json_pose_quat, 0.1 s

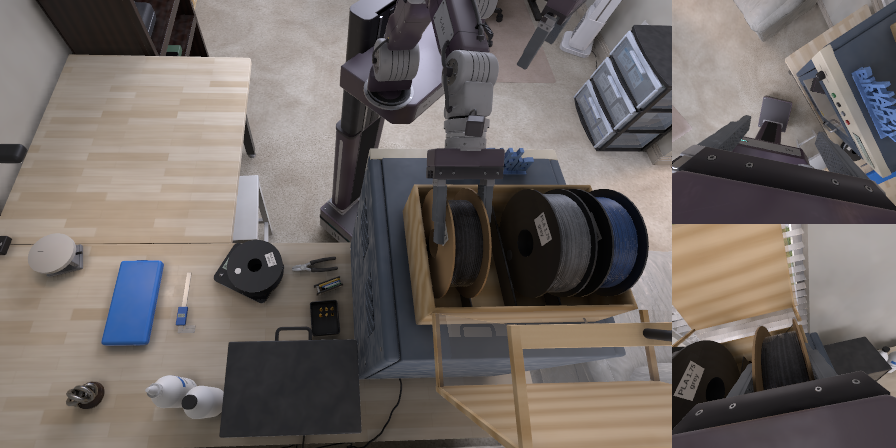R 485 -567 1541, 58 -58 -57, -71 -71 0, 60. L 342 -51 1540, 0 0 -100, 0 -100 0, 110. Camera 490 -910 2093, -28 34 -90, 72 69 4
{"right": {"position": [0.485, -0.567, 1.541], "rotation": [0.179, 0.818, -0.339, 0.430], "gripper": 0.060}, "left": {"position": [0.342, -0.051, 1.540], "rotation": [0.001, -1.000, 0.000, 0.001], "gripper": 0.110}}

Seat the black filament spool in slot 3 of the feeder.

{"right": {"position": [0.486, -0.568, 1.575], "rotation": [0.180, 0.816, -0.338, 0.434], "gripper": 0.050}, "left": {"position": [0.342, -0.052, 1.540], "rotation": [0.000, -1.000, 0.000, 0.000]}}
